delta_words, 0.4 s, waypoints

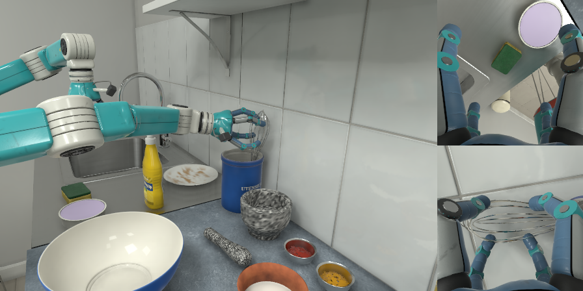R 105 197 784, 97 17 19, -25 61 75, 58, tips 0 -39 122, 37 0 123, 0 33 123, -36 0 123. L -364 200 803, 0 100 0, 51 0 -86, 126, tips 0 73 123, 73 0 123, 0 -73 123, -73 0 123. Camera 440, 0 30 96, 100 -1 0

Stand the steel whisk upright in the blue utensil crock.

R right 1 down 5 tipaway 0 open 3t500498500i502500500m500503500r498500500 L right 0
